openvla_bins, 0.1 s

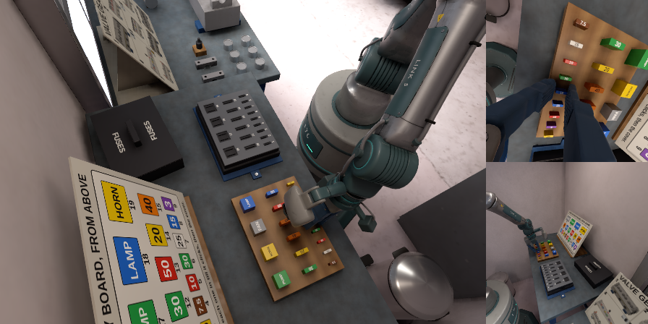R 150 135 656, -31 55 78, -87 17 -46, 21. Camera 1524, 7 -48 -88

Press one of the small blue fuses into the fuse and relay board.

128 128 128 128 128 128 60
